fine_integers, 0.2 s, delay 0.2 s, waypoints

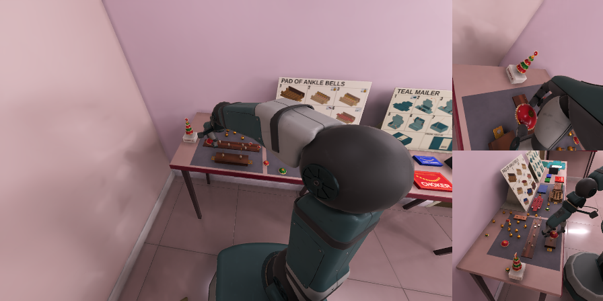R 529 242 115, 0 1 -100, 90 43 0, 24, tips 17 20 107, 16 73 108, 6 45 63. Base. Camera 21 173 579, 70 0 -71, 0 -100 0
52857,24248,11470,-16798,-26513,-76,2387,1667,2006,10653,1642,7315,10802,613,4469,6315,0,0,0

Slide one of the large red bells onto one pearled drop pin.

51748,13627,11950,-19182,-24938,25,868,1643,2394,10548,1763,6816,10657,613,4469,6415,-1,0,0
